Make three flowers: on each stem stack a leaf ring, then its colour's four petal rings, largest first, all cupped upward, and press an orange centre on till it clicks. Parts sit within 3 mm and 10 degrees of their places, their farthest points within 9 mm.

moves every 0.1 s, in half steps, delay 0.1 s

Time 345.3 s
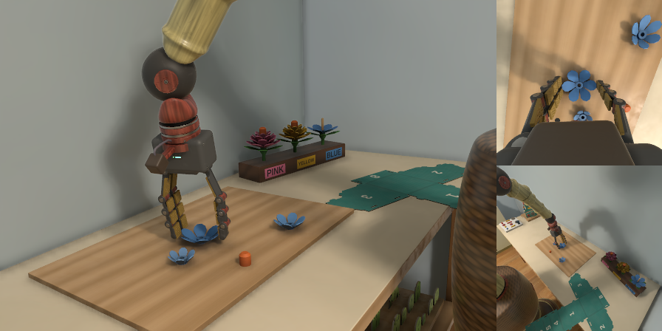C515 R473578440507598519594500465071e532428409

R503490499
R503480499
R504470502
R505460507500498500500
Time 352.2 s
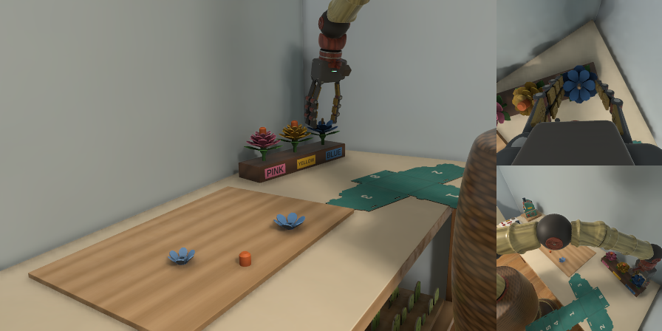C515 R552558592491598519590500544069e584448485

hold
hold
hold
hold
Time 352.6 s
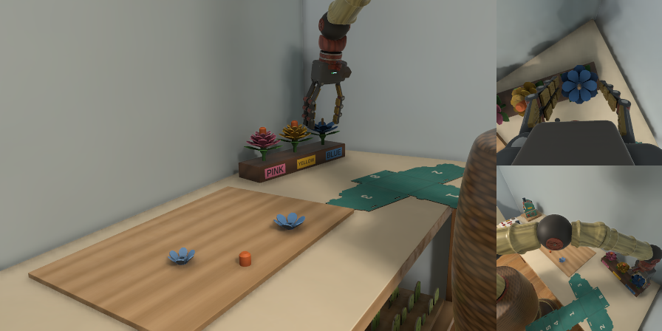C515 R552559592491598519590500544085e584448485

hold
hold
R501482498
R500468496
R498460487
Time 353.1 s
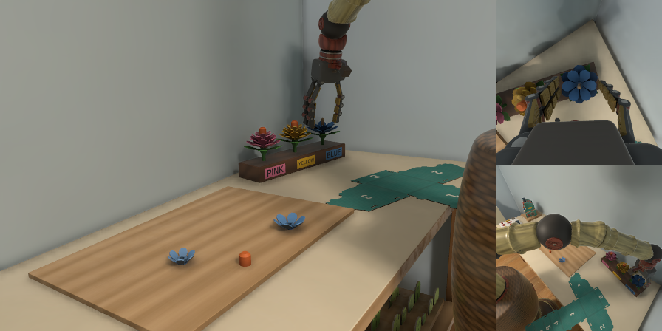C515 R552557592491598519590500544086e584448485

R495466472500502500487
R487476445500504500500
R480486420500506500500
R475494400498506499500
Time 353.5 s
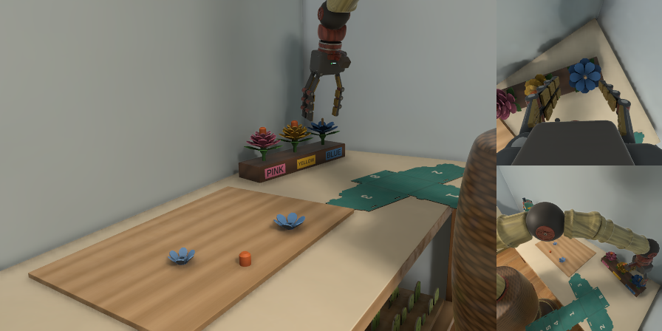C515 R550552584491598519591500542085e584439480

R471498391498504499500
R471504391498506499500
R471506391498506499500
R471508391498506499500
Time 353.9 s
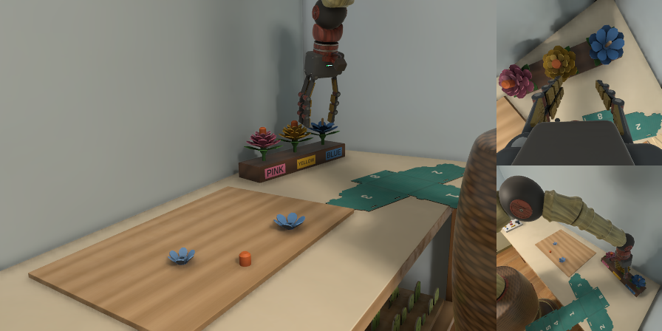C515 R544552562492598520593500538073e581425468

R472508389
R472510389497504501500
R471510391497506501500
R473512392498506499500
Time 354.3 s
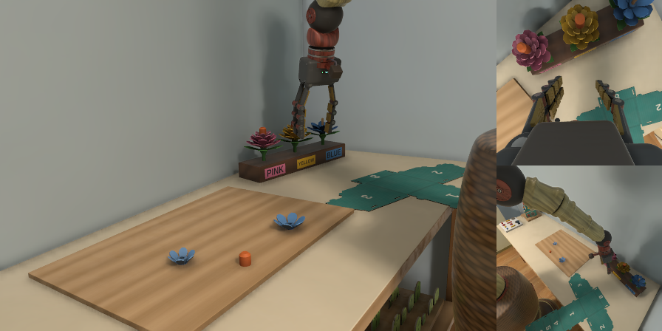C515 R538555538493598520594500534072e578417456

R473512392500506500500
R471512391500506500500
R470512392498506499500
R472514393497504501500
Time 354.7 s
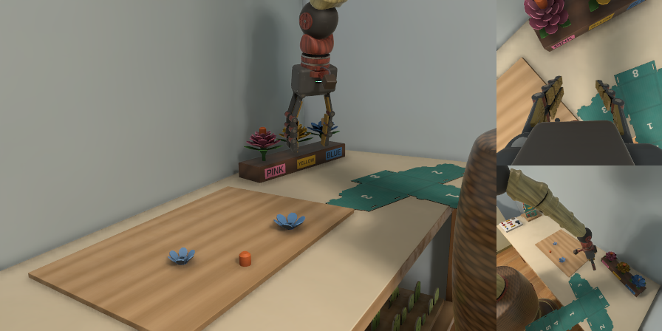C515 R531558515494598521595499530072e574411444

R475516392497504501500
R475516392500506500500
R473516392500506500500
R472516393499506502500e473500458
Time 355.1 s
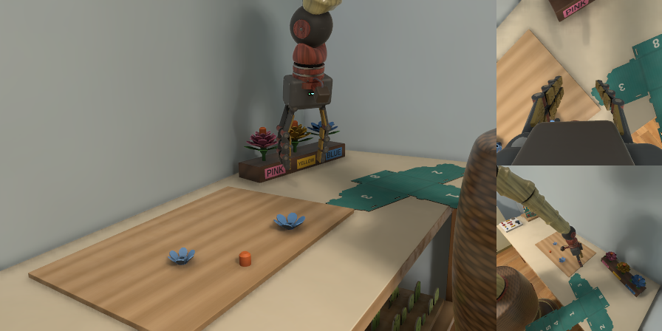C515 R525562492495598521597499526072e570409433

R474516394497506501500e472500460
R474516394497506501500
R475518395497506501500
R477516405499506502500
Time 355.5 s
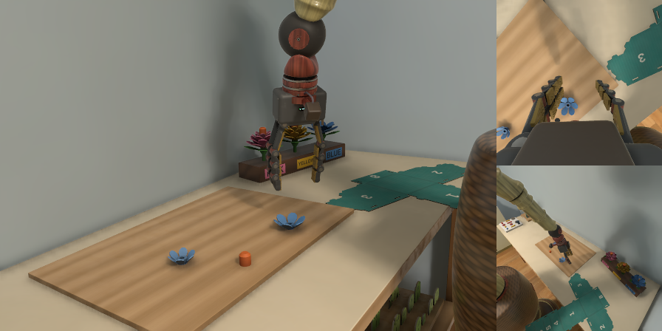C515 R519566468496598521598500522073e566409422

R480514420
R485508444497504501500
R492504466
R499502486
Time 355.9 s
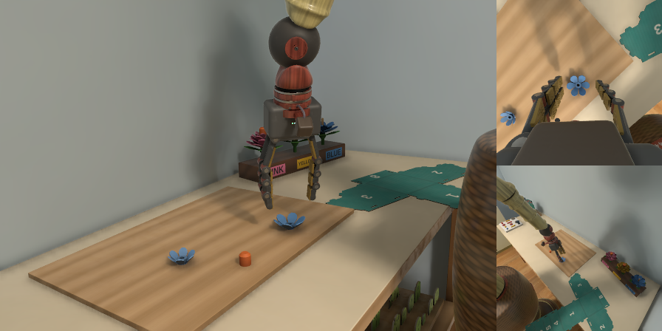C515 R514569453496598521598500519072e563411413

hold
R503496499
hold
hold
hold
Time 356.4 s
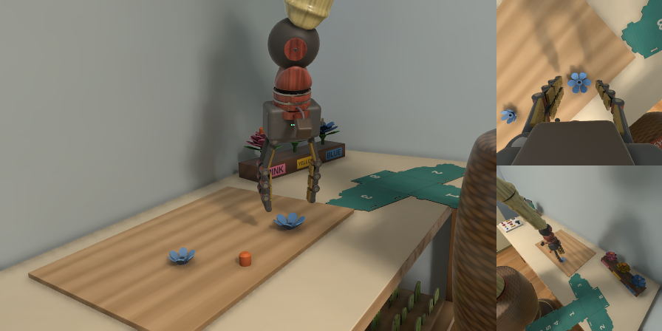C515 R514569452496598520598500518072e563411413

R504498502
R505498503
hold
hold
hold
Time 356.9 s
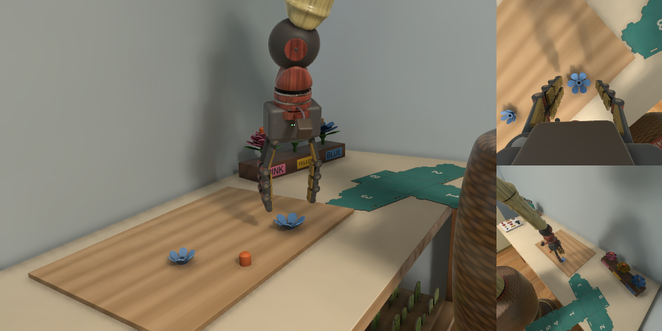C515 R515569452496598520598500518072e563411413

R501516498
R501534498502498501500
R503540499
R502532501
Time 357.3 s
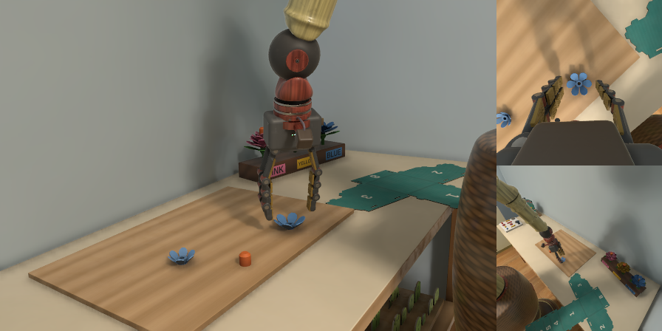C515 R514575452496598520598500519072e561414414

R503518499
hold
hold
R504496500500500500483
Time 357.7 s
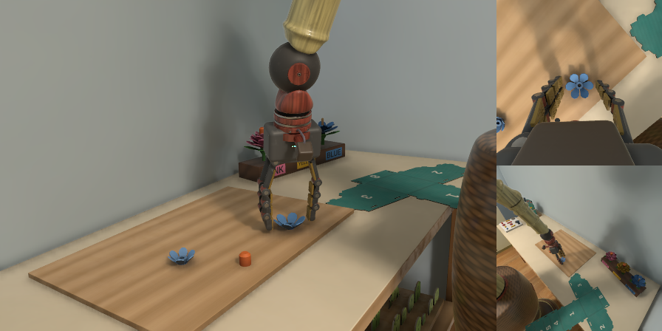C515 R514578452496598521598500519072e560418415

hold
hold
hold
hold
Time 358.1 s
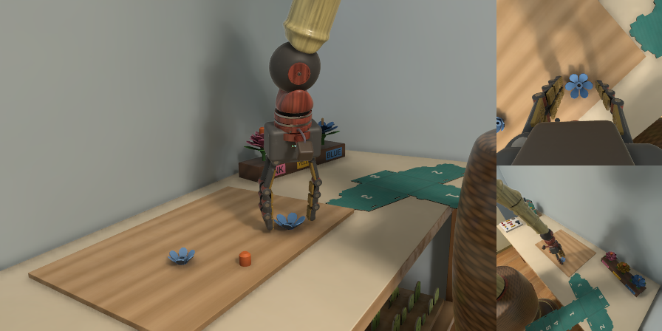C515 R514578452496598521598500519069e560417415

hold
hold
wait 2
R503496499
R503492499
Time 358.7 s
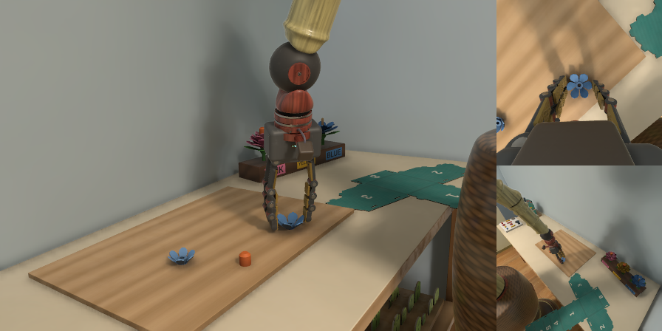C515 R514578452496598521598500519055e560417415

R503482499
R502470501
R503462506
R506458517500502500500
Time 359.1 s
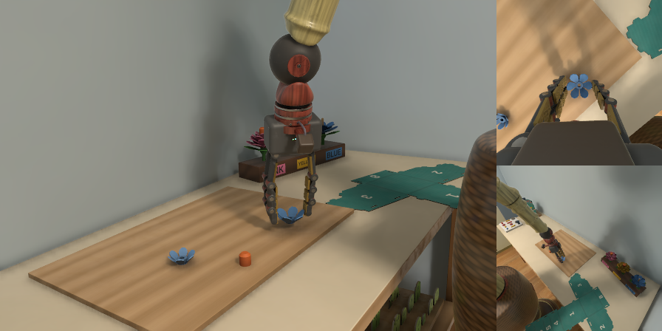C515 R514574452496598521598500519055e561415414

R515458543498504499500
R521458571498506499500
R524462589500506500500
R528464598500504500500
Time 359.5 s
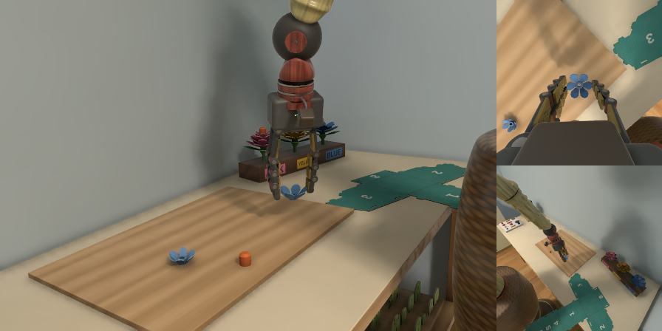C515 R517566463496598520599500516055e565409417

R530466599500504500500
R529466601502506501500
R528470602503506499500
R530472603501504498500
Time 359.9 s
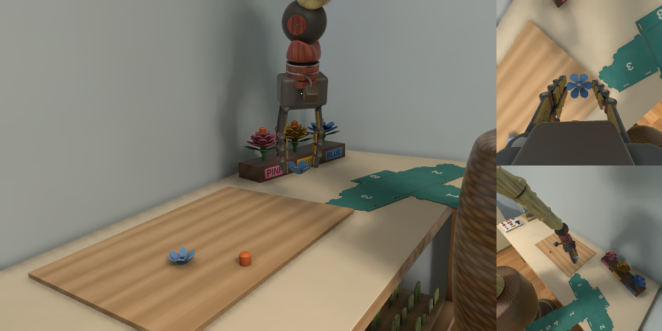C515 R523559485497598520599501513055e569407426

R530474603501504498500
R530472603503506499500
R528474602503506499500
R528476602502506501500
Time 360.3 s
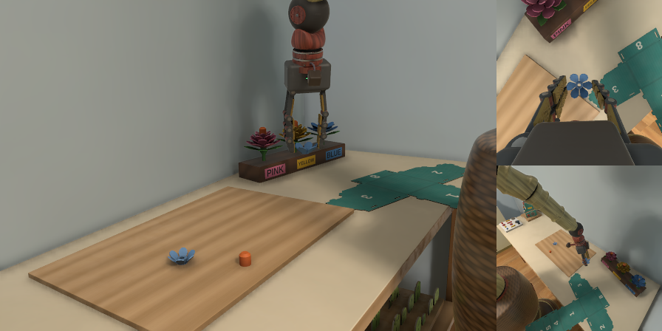C515 R529554508498598520600500509055e572407436

R530478603
R530478603503504499500
R528478602503506499500
R528478602502506501500
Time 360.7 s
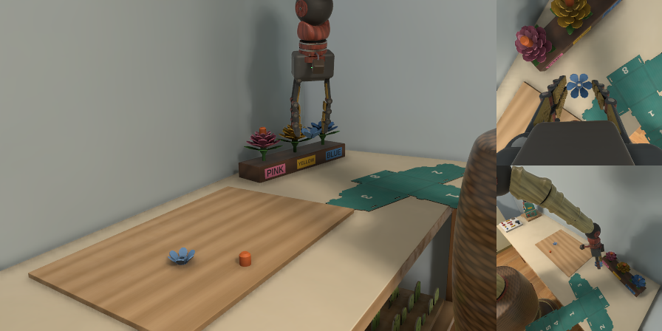C515 R535550530499598520600500506055e575411447

R528480602502506501500
R528482602
R528484602501504498500
R528484602501506498500
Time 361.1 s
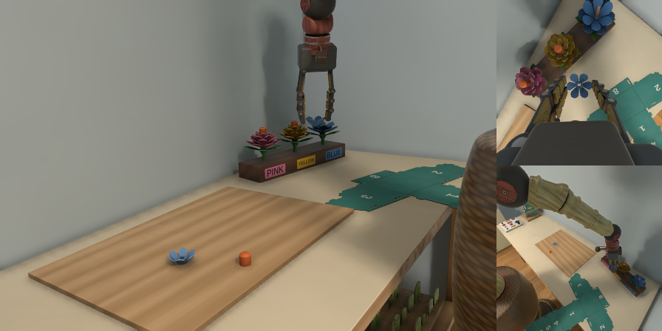C515 R541547553499598520600500502055e578418459

R528486602503506499500
R528486602504506500500
R527488600502504501500
R526490594502504501500
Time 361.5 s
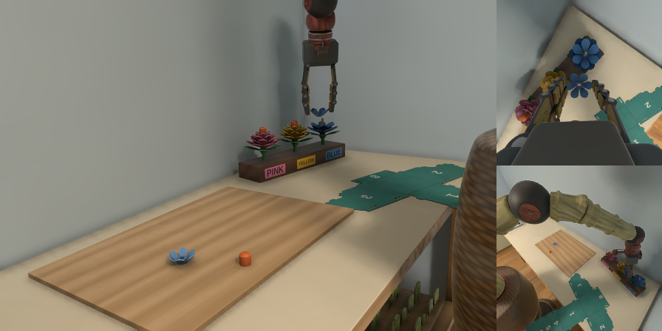C515 R547545576501598520600500498055e579428471

R522494581503504499500
R517496564503506499500
R512496541
R508496523
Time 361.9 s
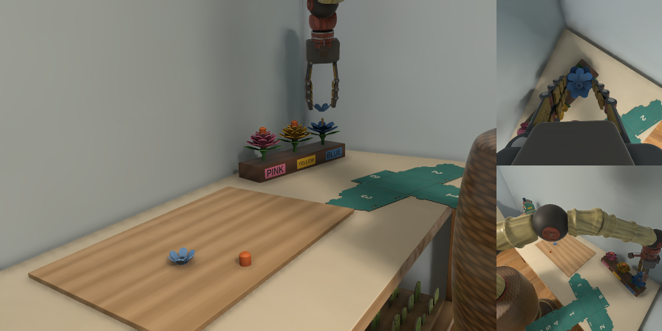C515 R552544593501598519600500494055e581442482

hold
R501496498502502501500
hold
hold
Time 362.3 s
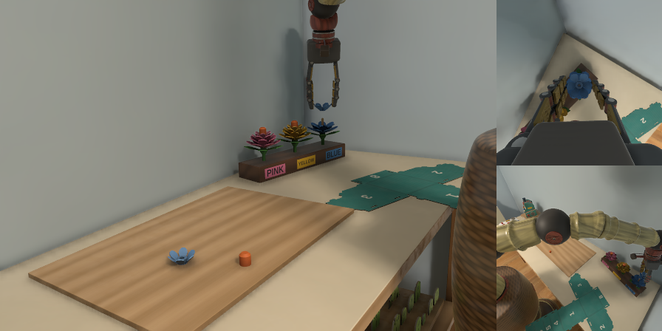C515 R553544595501598520600500493055e581445484

hold
hold
R498494495
hold
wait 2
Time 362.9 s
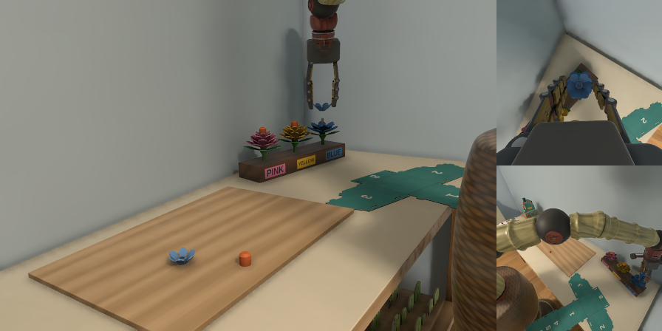C515 R552544595501598520600500493055e581445484

R500502488501500498500
R499508481
R498512478
R500514484503500499500
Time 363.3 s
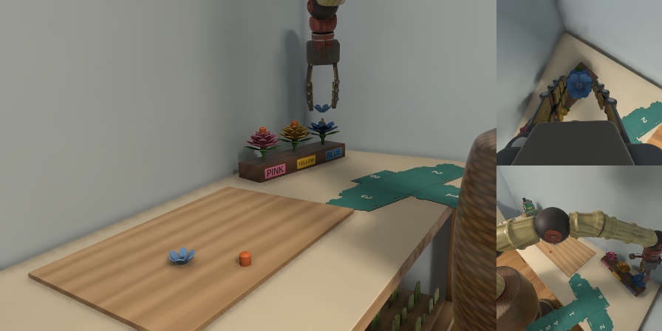C515 R552546594502598521600500493055e581444483

R500512491
R500508496
R500504500
R502506501
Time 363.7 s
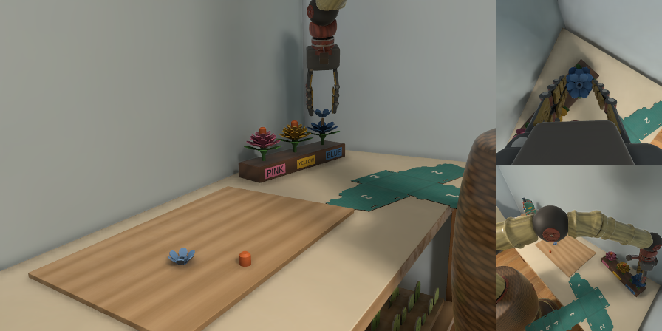C515 R552549592502598522600499493055e581444482

R501508498
R500512496
R500518496
R500520496
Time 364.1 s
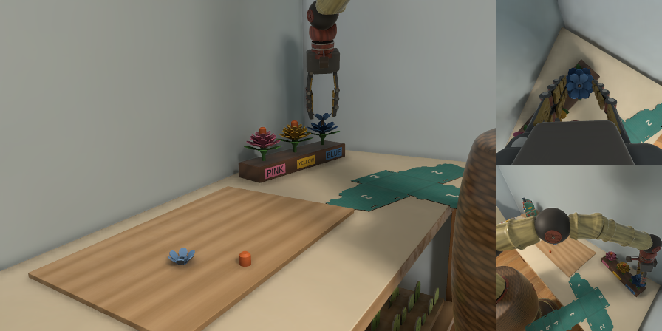C515 R552552592502598522600499493055e581446483

R502516496
R501508498500500500514
R501502498
R500500496
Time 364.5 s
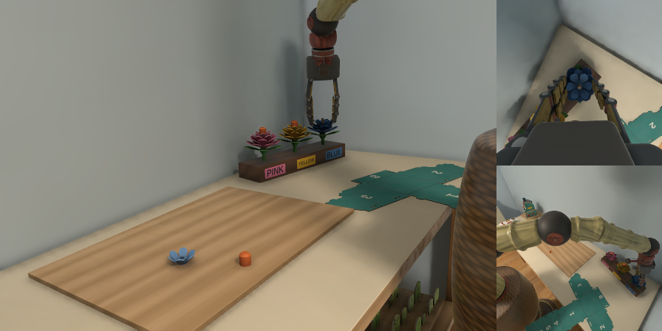C515 R552556592502598521600499493055e580448484

hold
hold
hold
hold
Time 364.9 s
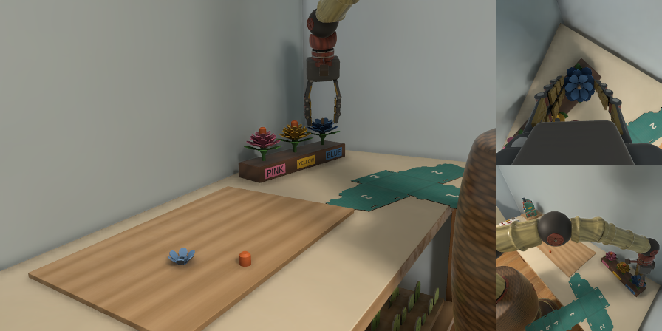C515 R552557592502598521600499493070e580448484

hold
hold
hold
hold
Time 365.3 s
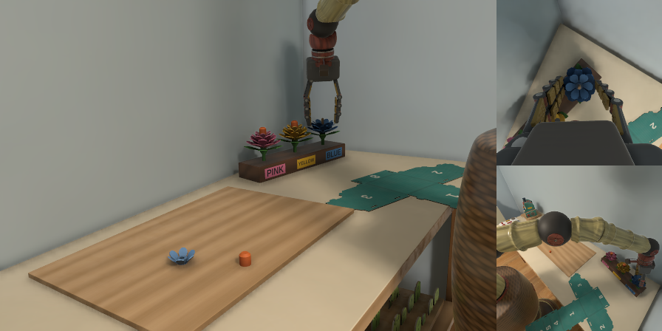C515 R552557592502598521600499493070e580448484

hold
hold
R500482496
R500470496
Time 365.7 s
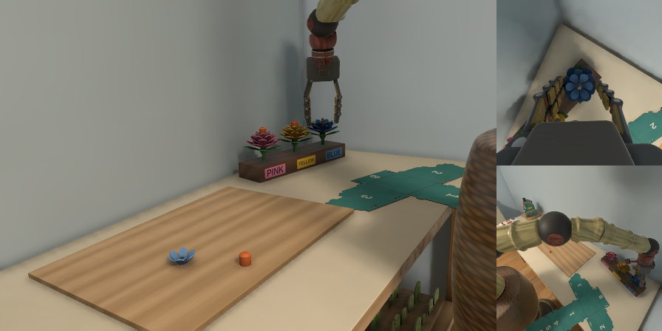C515 R552557592502598521600499493069e580448484

R497462489500498500500
R490466476500496500488
R477474451500492500500
R465482426500490500500
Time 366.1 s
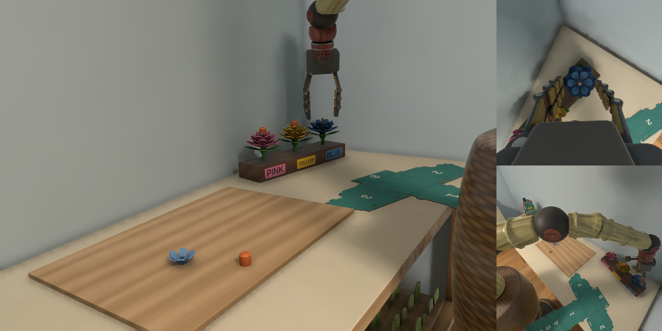C515 R551551590502598521600499494070e580443482

R457488408500490500500
R453492399498492499500
R451498398498492499500
R451502398498492499500
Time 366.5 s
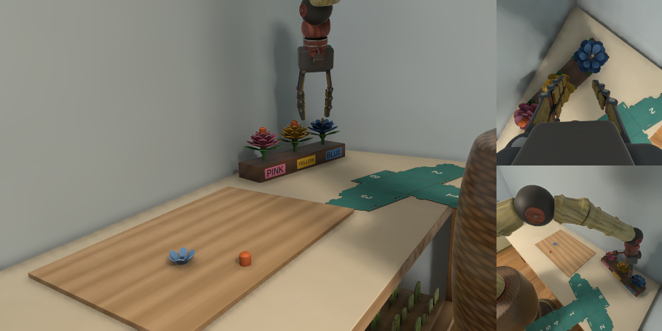C515 R542549572500598522600499501058e577430471

R453504399497492501500
R453504399497490501500
R453504399499490502500
R451504398500490500500
